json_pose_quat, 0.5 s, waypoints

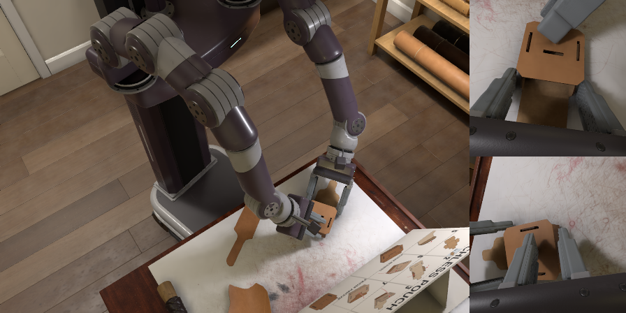R 558 -98 806, 36 47 -80, 30 -88 -38, 28. L 527 -23 787, 22 -68 -70, -95 -31 0, 76. Base. Camera 832 -577 1880, -44 38 -81, 73 68 -8
{"right": {"position": [0.558, -0.098, 0.806], "rotation": [0.225, -0.944, -0.106, -0.218], "gripper": 0.028}, "left": {"position": [0.527, -0.023, 0.787], "rotation": [0.226, 0.746, -0.542, 0.313], "gripper": 0.076}, "base": [0.000, 0.000, 0.000]}

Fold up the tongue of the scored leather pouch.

{"right": {"position": [0.556, -0.097, 0.802], "rotation": [0.210, -0.946, -0.110, -0.220]}, "left": {"position": [0.518, 0.002, 0.797], "rotation": [0.226, 0.748, -0.541, 0.312], "gripper": 0.050}}
